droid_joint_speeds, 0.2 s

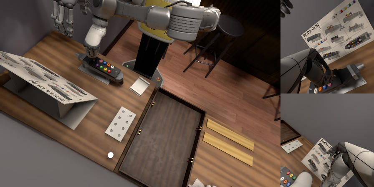R joints 89 80 -42 109 -91 99 -130, 514 -259 374, 0 0 -100, 100 0 0, 104, tips 9 -10 133, 25 112 135, 7 113 135, -11 113 131. L joints 118 9 -87 107 77 -84 125, 467 -246 164, -1 1 -100, -100 0 1, 10, tips 15 -32 134, 17 -68 135, 7 -49 68, -11 -46 60. Torso joints 654. Base. Camera 882 40 766, -46 1 -89, -34 92 19

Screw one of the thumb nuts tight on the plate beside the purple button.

[0.00, 0.01, 0.00, 0.01, 0.00, 0.00, 0.00, 0.00, 0.000, 0.000, 0.000, 0.000, 0.000, 0.000, 0.000, 0.000, 0.000, 0.000, 0.000, 0.000, -0.01, -0.01, -0.01, -0.01, -0.01, 0.00, 0.01, 1.00, 0.000, 0.000, 0.000, 0.000, 0.000, 0.000, 0.000, 0.000, 0.000, 0.000, 0.000, 0.000, 0.000, 0.000, 0.000, 0.00]
